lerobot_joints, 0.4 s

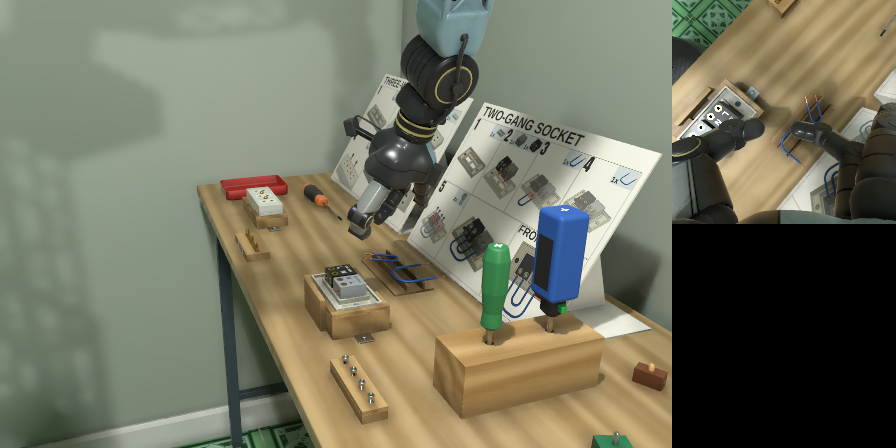R joints 35 79 24 101 -4 12 -34, 626 -30 109, 3 41 -91, 98 17 11, 31, tips 0 -36 160, 30 121 161, 0 18 160, -30 121 160. Torso joints 886. Camera -110 -606 459, 70 62 -35, 66 -75 0
{"j1.pos": 34.9, "j2.pos": 78.7, "j3.pos": 23.5, "j4.pos": 100.5, "j5.pos": -4.4, "j6.pos": 12.0, "j7.pos": -34.4, "grip.pos": 20, "thumb_x.pos": 0.0, "thumb_y.pos": -35.8, "thumb_z.pos": 159.6, "index_x.pos": 30.3, "index_y.pos": 120.7, "index_z.pos": 160.6, "middle_x.pos": 0.0, "middle_y.pos": 18.4, "middle_z.pos": 160.5, "ring_x.pos": -30.3, "ring_y.pos": 120.9, "ring_z.pos": 160.4, "t1.pos": 885.6}

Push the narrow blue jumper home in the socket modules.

{"j1.pos": 28.6, "j2.pos": 77.7, "j3.pos": 20.5, "j4.pos": 97.5, "j5.pos": -7.9, "j6.pos": 13.2, "j7.pos": -36.5, "grip.pos": 13, "thumb_x.pos": 0.0, "thumb_y.pos": -25.6, "thumb_z.pos": 157.6, "index_x.pos": 30.3, "index_y.pos": 124.8, "index_z.pos": 156.6, "middle_x.pos": 0.0, "middle_y.pos": 15.9, "middle_z.pos": 160.5, "ring_x.pos": -30.3, "ring_y.pos": 125.7, "ring_z.pos": 155.8, "t1.pos": 885.6}
